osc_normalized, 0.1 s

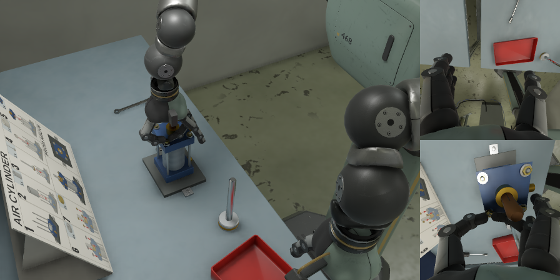R 548 -134 158, 0 0 -100, -100 8 0, 4, tips 0 -12 129, 23 78 145, 0 10 131, -23 79 145. L 536 401 341, 0 0 -100, 0 -100 0, 126, tips 0 76 145, 23 -74 147, 0 -74 147, -23 -74 147. Base. Camera 866 606 996, -35 -60 -72, -88 47 4

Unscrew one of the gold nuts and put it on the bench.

[0.000, 0.000, 0.000, -0.005, 0.001, -0.261, 0.89, 0.000, -0.008, 0.000, 0.000, 0.000, 0.000, 0.000, 0.000, 0.000, 0.000, 0.000, 0.000, 0.000, 0.000, 0.000, 0.000, 0.000, 0.000, -1.00, 0.000, 0.000, 0.000, 0.000, 0.000, 0.000, 0.000, 0.000, 0.000, 0.000, 0.000, 0.000, 0.000, 0.000, 0.000]
